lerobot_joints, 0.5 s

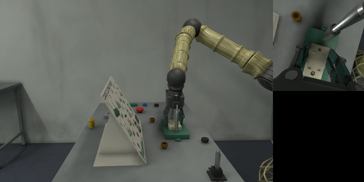R joints 131 37 43 120 107 74 165, 617 -210 51, -4 -26 -97, -99 16 0, 58. Torso joints 456. Camera 946 785 439, -14 -96 -22, -99 15 -2
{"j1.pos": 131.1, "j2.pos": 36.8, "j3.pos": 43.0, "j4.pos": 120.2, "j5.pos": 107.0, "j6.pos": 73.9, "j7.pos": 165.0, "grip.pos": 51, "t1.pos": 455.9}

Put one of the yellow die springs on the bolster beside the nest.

{"j1.pos": 132.1, "j2.pos": 37.1, "j3.pos": 43.2, "j4.pos": 120.1, "j5.pos": 107.9, "j6.pos": 74.7, "j7.pos": 164.3, "grip.pos": 66, "t1.pos": 455.9}
